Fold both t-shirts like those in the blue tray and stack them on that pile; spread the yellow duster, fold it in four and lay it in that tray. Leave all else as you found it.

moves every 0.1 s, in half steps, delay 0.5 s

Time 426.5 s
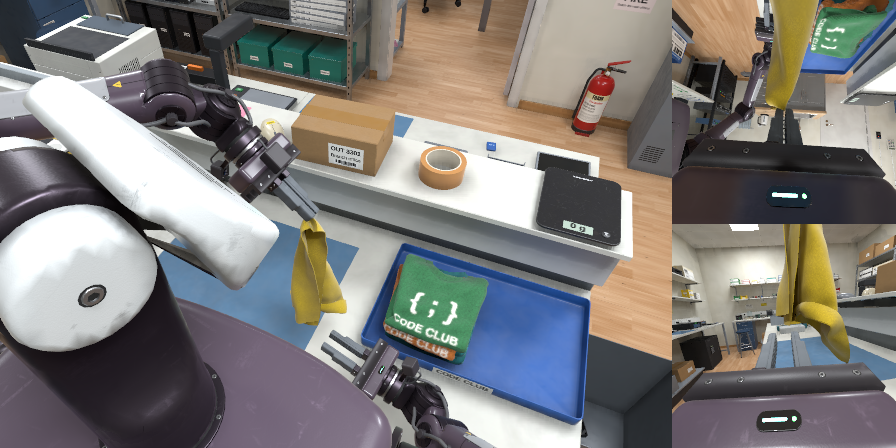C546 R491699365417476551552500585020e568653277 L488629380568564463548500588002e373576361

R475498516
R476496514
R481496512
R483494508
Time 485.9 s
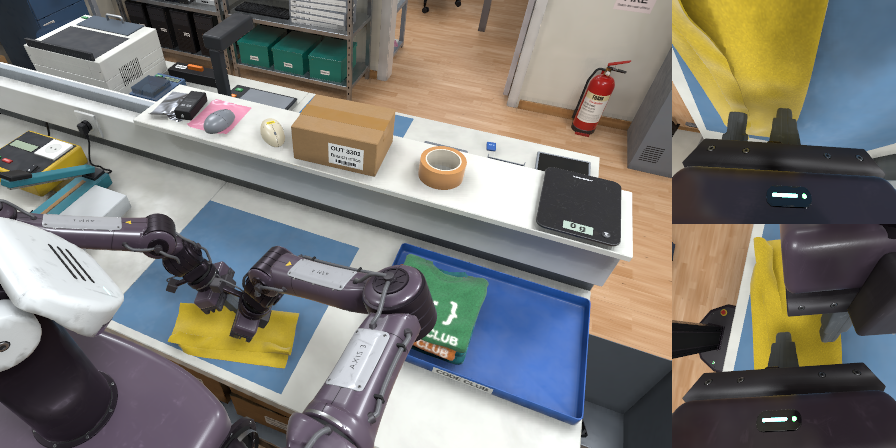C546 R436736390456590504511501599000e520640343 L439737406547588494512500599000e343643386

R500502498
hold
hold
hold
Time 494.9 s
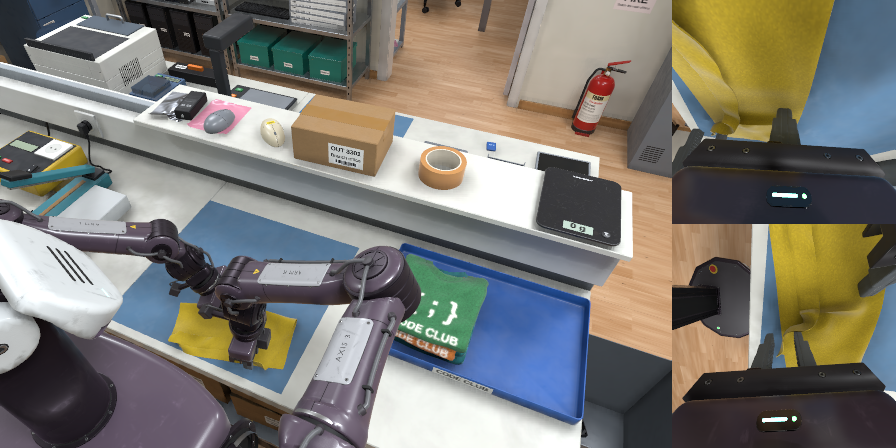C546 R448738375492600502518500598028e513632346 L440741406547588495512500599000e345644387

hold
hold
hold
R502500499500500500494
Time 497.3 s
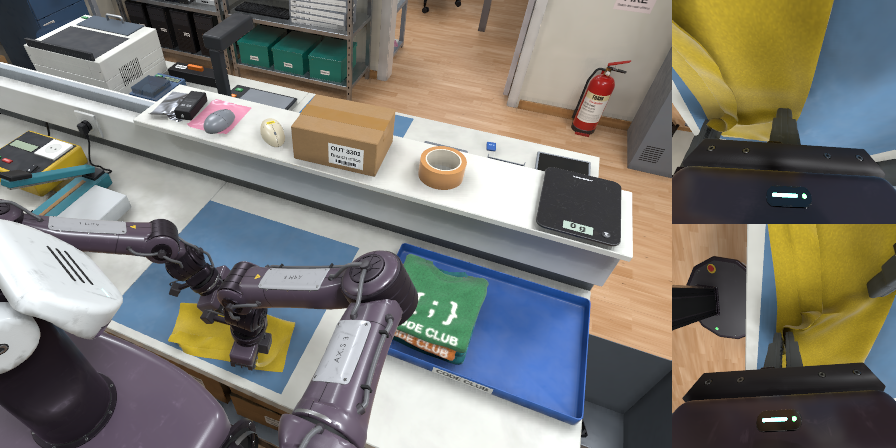C546 R448742375492600502518500598005e512635347 L440741406547588494512500599000e345644387

hold
hold
hold
hold
hold
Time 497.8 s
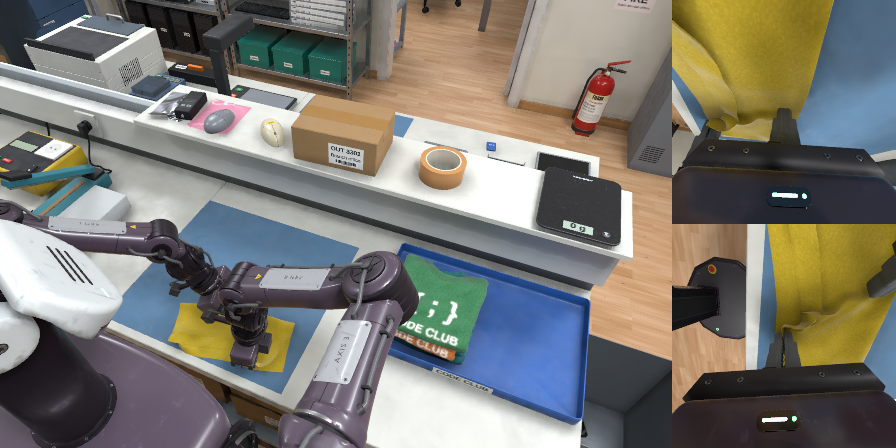C546 R448742375491600502519500598002e513635347 L440741406547588494512500599000e345644387

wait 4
R503498497
R507494496
R511490499
R513490499
R513492497
R516496496
R517496496e507492496
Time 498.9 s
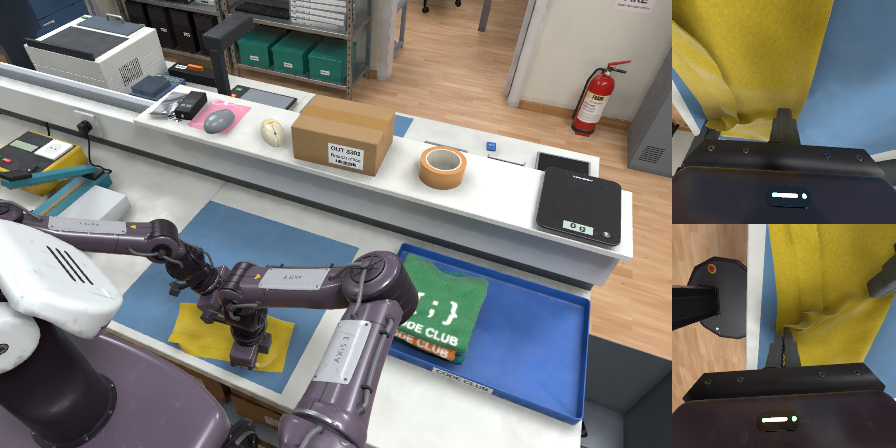C546 R448741374491600501519500598002e512635347 L440741406547588494512500599000e345644387

R517498496e512492495
R516498496e512496495
R514498495e507500496
Re502500499
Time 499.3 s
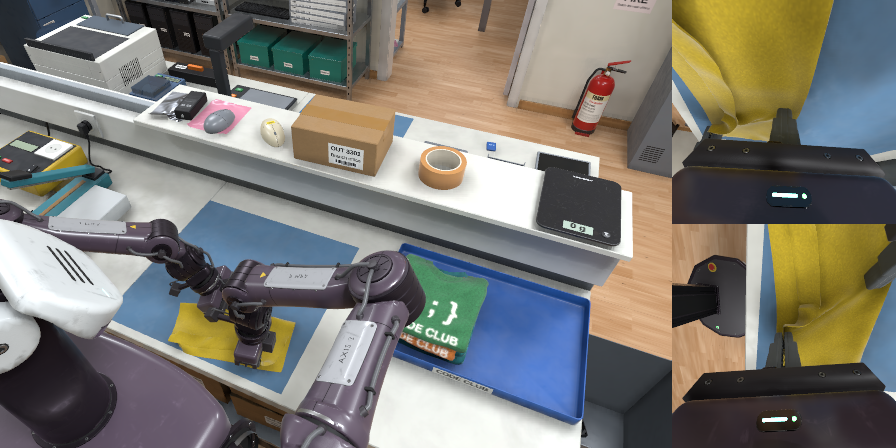C546 R451740374491600501518500598002e515634346 L440741406547588494512500599000e345644387

hold
hold
hold
L497492497
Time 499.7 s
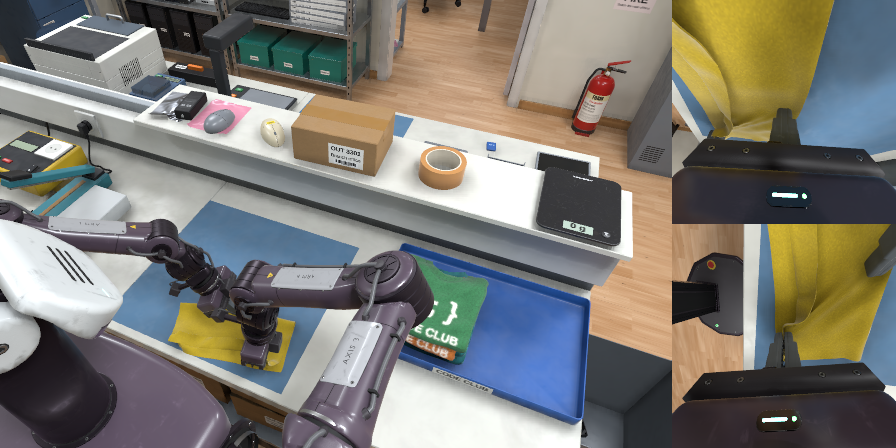C546 R454739374491600502519500598002e517633344 L440741406547588494512500599000e345644387

L495480497
L493470496
R501498496 L487466495502500500514
L478464490501500504508
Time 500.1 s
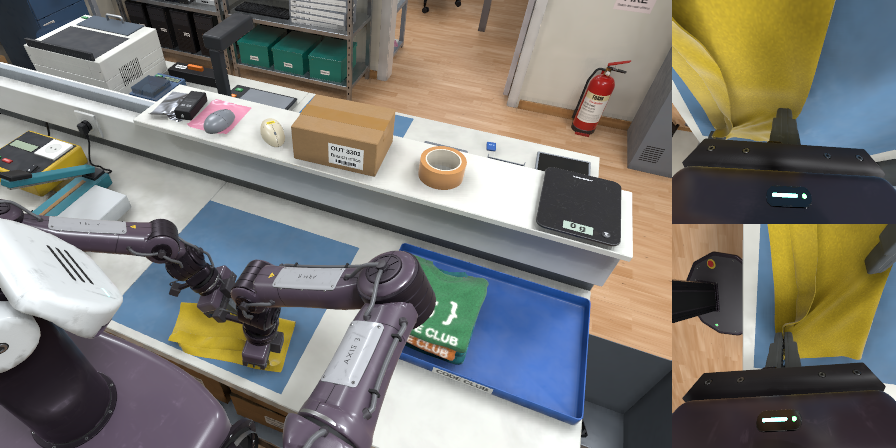C546 R455739374491600501519500598002e518632344 L440741406547588494512500599000e345644387

L466466487502500509516
L455468482503500513500
L446472478501500519512
L444478477501500519500
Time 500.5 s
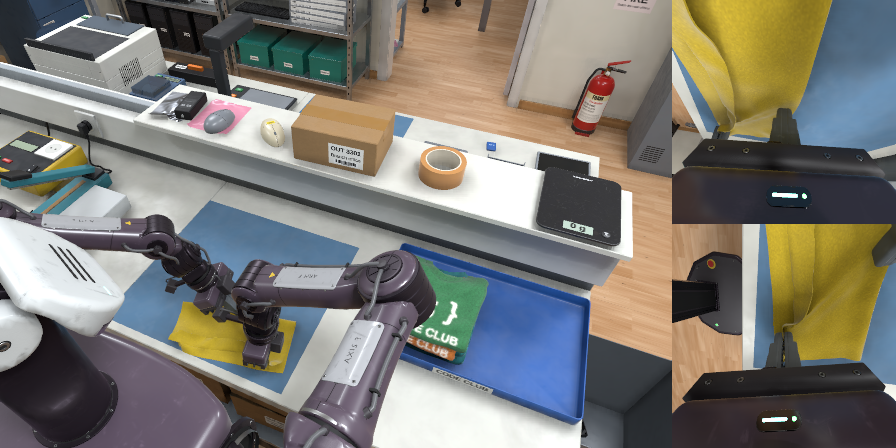C546 R455739374491600501519500598002e518632344 L438736406547588495512500599000e343642386

L446484478501500519517
L448490478502500517500
L450494479502500515509
L454496480502500515500
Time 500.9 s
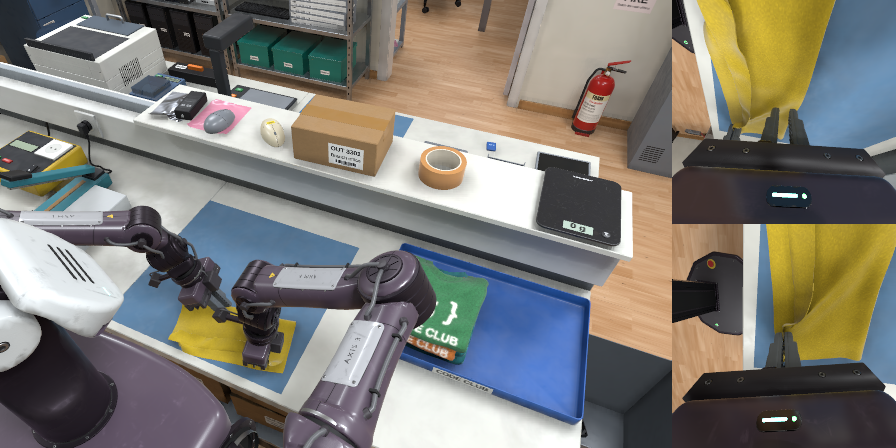C546 R455739374491600501519500598002e518632344 L431730403541591496512499599013e337639383

L456496478500500515506
L463496482501500511500
L473498485502500509500
L486498490
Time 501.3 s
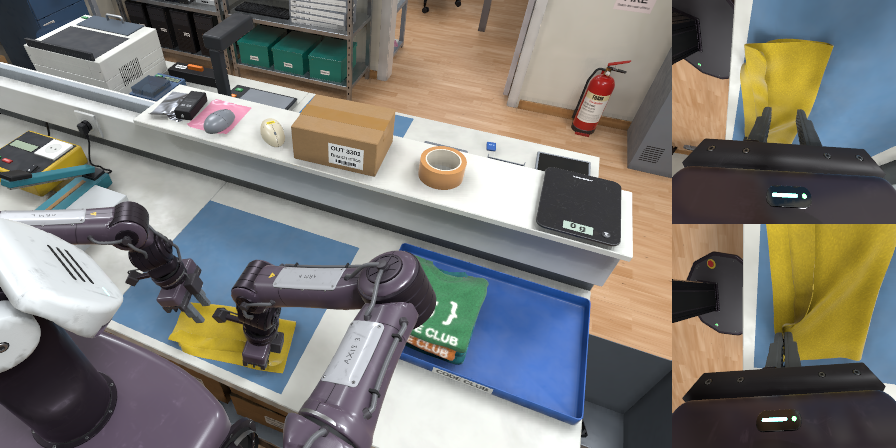C546 R455739374491600501519500598002e518632344 L418726398528596498512499599042e332636379

hold
hold
hold
L499502496491500504497
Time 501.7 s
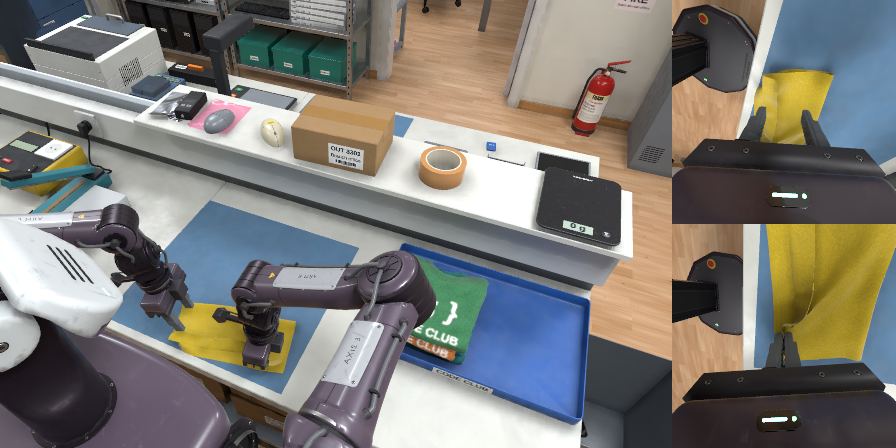C546 R455739374491600501519500598002e518632344 L409726395519598499511499599050e328636376

L500504494482502508496
L500506494475502508500
L500508492473502510500
L498510491471502509500e545492534
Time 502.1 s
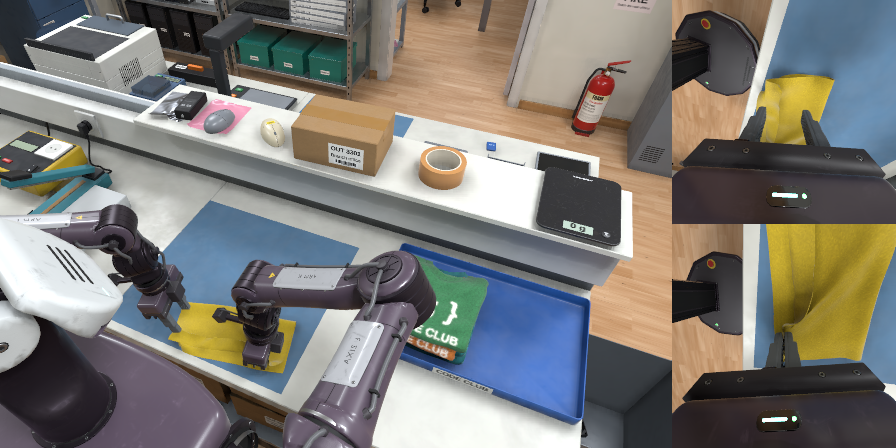C546 R455739374491600501519500598002e518632344 L408726394517598499511499599050e328636375

L499510489470502511495e551498536
L500510492473500510500e550504531
L501512490473500510500e552500532
L498512491478502507500e547494527
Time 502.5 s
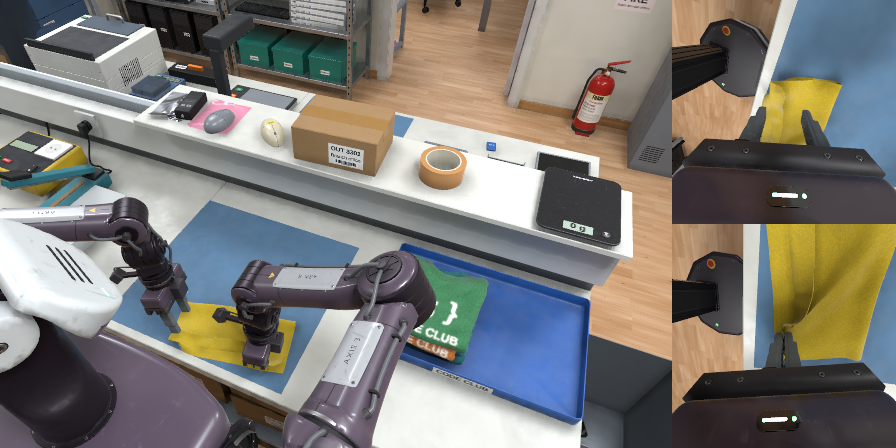C546 R455739374491600501519500598002e518632344 L407727394513598484512514598048e332635379

L499512496484502506500e540500523
L499512496e528496513
L499516496498500501500e518498509
L499518496
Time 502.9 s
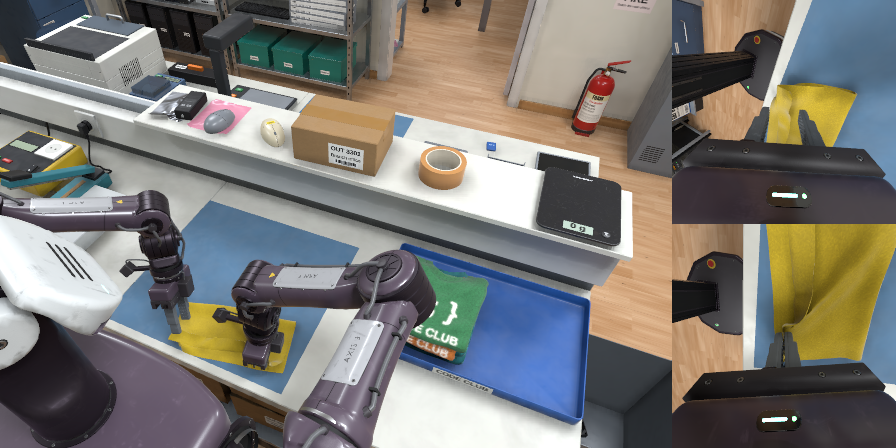C546 R455739374491600501519500598002e518632344 L407730392506593463511537592041e342635386

L499520496
L501518494
L501514494
L501508494
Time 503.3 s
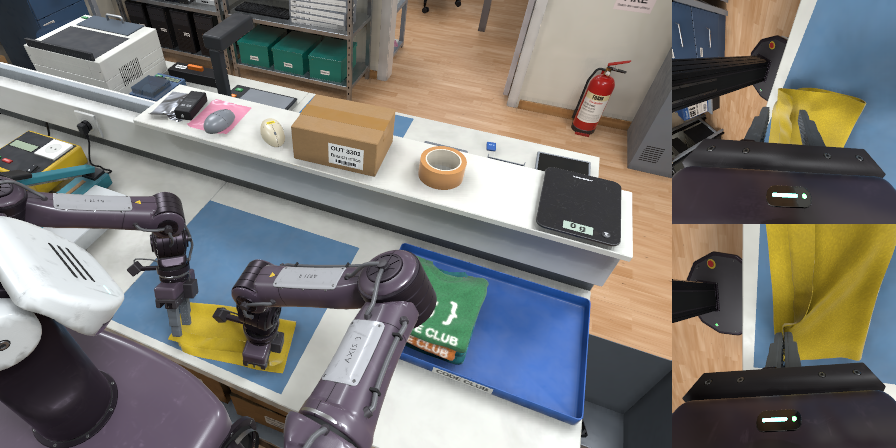C546 R455739374491600501519500598002e518632344 L407733391502588453510546588041e349634390

L501502496
hold
hold
L501498496
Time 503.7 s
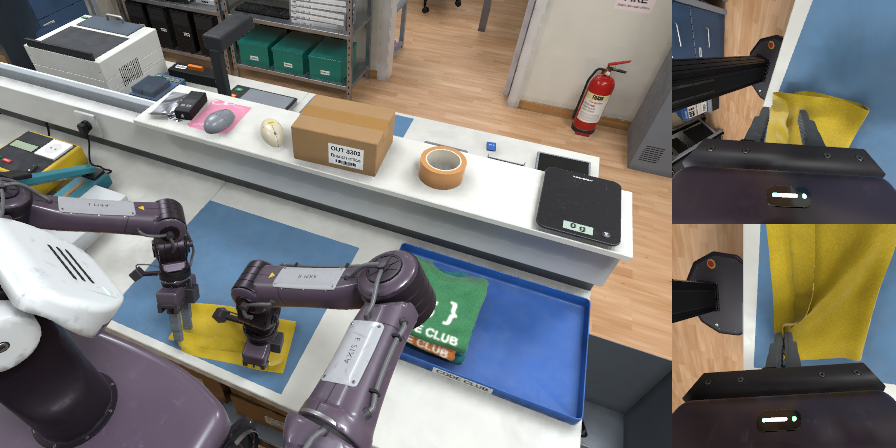C546 R455739374491600501519500598002e518632344 L407737391502588453510547588041e351636391

L500498494
L500498492
L501498490
L500498485
L498498483
L498498483
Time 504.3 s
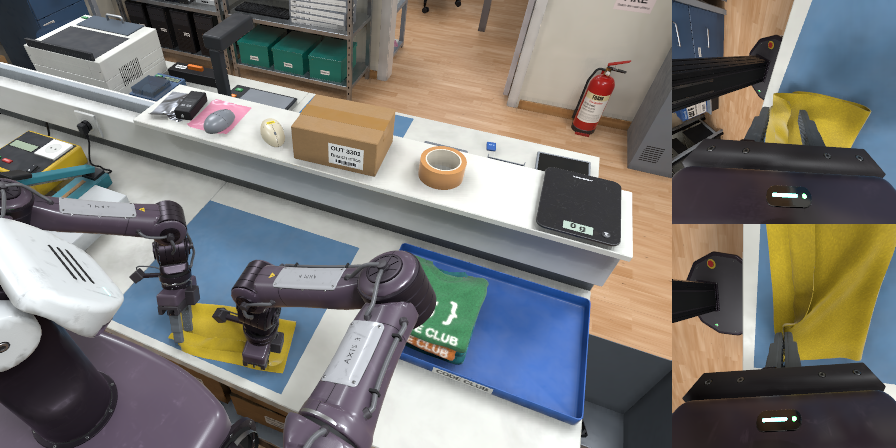C546 R455739374491600501519500598002e518632344 L407738391502588453510546588041e351636391

L498498483
L500498485
L500498485
L500496485
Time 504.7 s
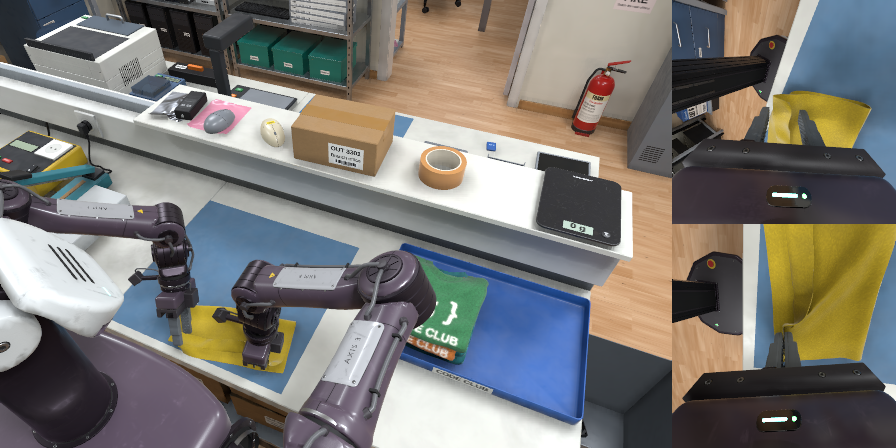C546 R455739374491600501519500598002e518632344 L406738388502588453510546588041e350636390

L500496485
L499496487
L500496492
hold
